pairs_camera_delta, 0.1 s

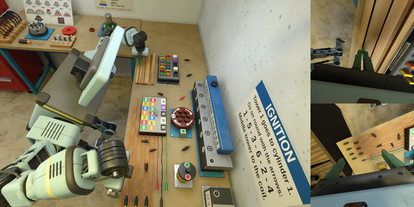R -120 258 599, -6 58 81, 17 -80 58, 110. L -111 -303 1265, -6 59 81, 100 5 4, 8. Base. Camera 912, 6 -58 -81

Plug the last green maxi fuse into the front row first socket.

R: position x=+0 y=+0 z=+0 | L: position x=+28 y=-29 z=-17 rotation rx=+0.8 ry=-7.8 rz=-11.0 grip=-8
